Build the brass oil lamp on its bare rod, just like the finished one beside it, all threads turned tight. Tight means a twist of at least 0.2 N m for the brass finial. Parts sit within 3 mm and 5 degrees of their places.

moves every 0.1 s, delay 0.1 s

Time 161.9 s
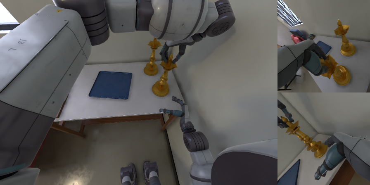C556 R549639320434535567573508568119t521486652i530630654m506630655e580629153 L547586369500600500589500454025t521464653i533419654m509420654e462522329

L500499500t500497500i500504500m500505500
L500500500500504500500t500496500i500504500m501500500
L500501499500517500500t500501500i500504500m500499499
L500501498500534500500t500498499i500501500m500503499e471486500
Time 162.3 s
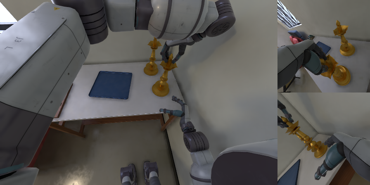C556 R549639320434535567573508568119t521486652i530630654m506630655e580629153 L547586369500600500586500449021t522463653i533423655m509421655e461521329

L499501498499547500500t500492498i500503499m499507498
L499500498499554499500t501486497i499506498m500509498e449488499
L498501498499556499500t501485496i499507497m500508497
L498500498499557499500i499508497m500508497e438499495
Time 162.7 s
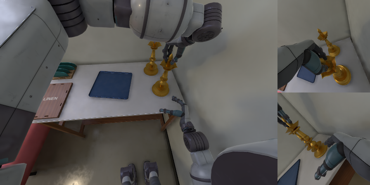C556 R549639320434535566573508568119t521486652i530630654m506630655e581629153 L547586368499600500526500403018t523461653i534422655m509423655e441516329

L498500499499556499500
L498500500499554498500t499487496e445510492
L497501500499548498500e456507492
L498500500499543498500e466502492
